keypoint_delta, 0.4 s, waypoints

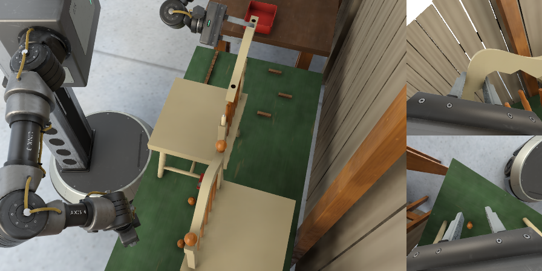R -224 1193 342, 0 100 0, -45 0 89, 50. L 126 745 763, 96 8 -27, -25 70 -67, 36. Base. Camera 1375, 1 86 51, 100 -1 0

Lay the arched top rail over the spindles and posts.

R500500500 L479540471504475503495489492 B500500500
